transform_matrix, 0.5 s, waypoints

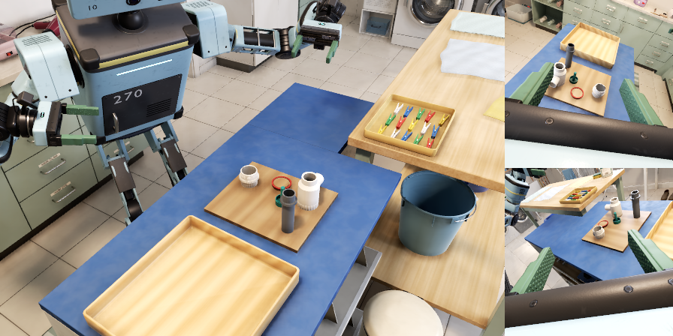R 376 -221 280, 35 91 -20, 92 -38 -13, 98. L 460 382 331, 54 -79 -30, -82 -58 3, 88. Base. Camera 1324 -374 829, -66 42 -62, 55 83 -2
right matrix: 0.192 0.916 0.352 0.376 0.138 -0.380 0.914 -0.221 0.972 -0.127 -0.200 0.280; gripper: 0.098
left matrix: 0.198 -0.817 0.541 0.460 -0.227 -0.575 -0.786 0.382 0.954 0.032 -0.299 0.331; gripper: 0.088
base: 0.000 0.000 0.000

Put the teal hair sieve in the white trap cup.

right matrix: 0.148 0.945 0.290 0.420 0.242 -0.319 0.916 -0.114 0.959 -0.065 -0.276 0.210; gripper: 0.083
left matrix: 0.282 -0.759 0.587 0.525 -0.264 -0.649 -0.713 0.298 0.922 0.046 -0.384 0.253; gripper: 0.047
